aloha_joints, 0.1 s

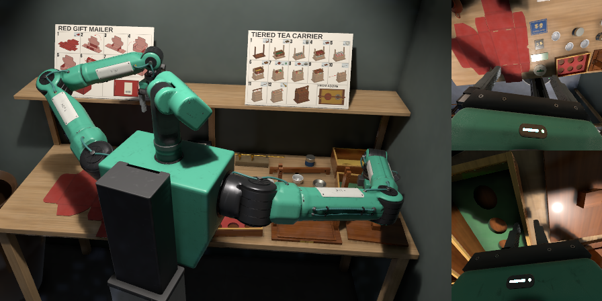R joints 70 60 -80 67 -97 80 -93, 645 -563 824, 0 0 -100, -98 -18 0, 30. L joints 121 57 -89 121 -61 104 -112, 423 251 1183, 0 0 -100, 0 -100 0, 110. Torso joints 612. Base. Camera -713 -457 1868, 78 30 -55, 36 -93 1
[2.117, 1.001, -1.549, 2.120, -1.058, 1.813, -1.958, 1.00, 1.229, 1.043, -1.395, 1.169, -1.685, 1.388, -1.628, 0.27, 0.612, 0.000, 0.000, 0.000]

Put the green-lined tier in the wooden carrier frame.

[2.117, 1.001, -1.549, 2.119, -1.058, 1.813, -1.958, 1.00, 1.229, 1.042, -1.394, 1.166, -1.684, 1.389, -1.630, 0.04, 0.612, 0.000, 0.000, 0.000]
